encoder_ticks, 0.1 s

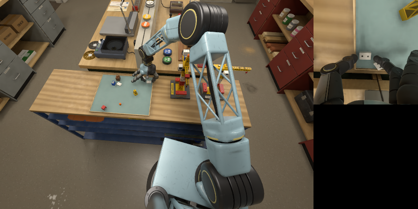R joints -26 56 19 86 -23 41 -48, 653 475 858, 0 2 -100, -22 98 2, 45, tips 0 -35 176, 30 123 159, 0 33 178, -30 125 157. Torso joints 564. Base. Camera 4 222 1698, 47 13 -87, 28 -96 0
1756,2683,2269,3029,1785,2517,1502,45,0,-35,176,30,123,159,0,33,178,-30,125,157,564,0,0,2048

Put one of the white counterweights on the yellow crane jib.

1745,2688,2269,3019,1786,2523,1510,45,0,-35,176,30,125,156,0,33,178,-30,125,157,564,0,0,2048
